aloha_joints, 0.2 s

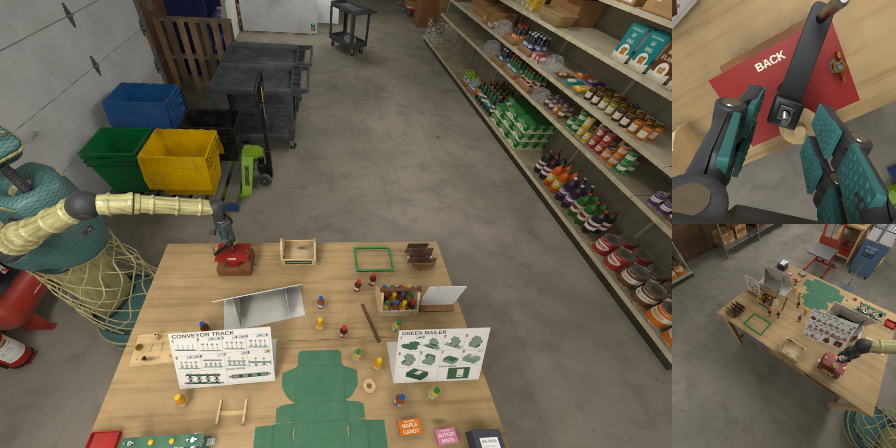R joints 123 -11 31 61 -23 -65 -25, 890 144 263, 2 0 -100, -87 49 -1, 44. Torso joints 704. Base. Camera 1578 -710 1518, -9 66 -75, 98 20 6
[2.152, -0.184, 0.539, 1.071, -0.397, -1.128, -0.431, 0.39, 0.704, 0.000, 0.000, 0.000]

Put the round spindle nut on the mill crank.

[2.182, -0.167, 0.564, 1.063, -0.405, -1.176, -0.431, 0.39, 0.704, 0.000, 0.000, 0.000]
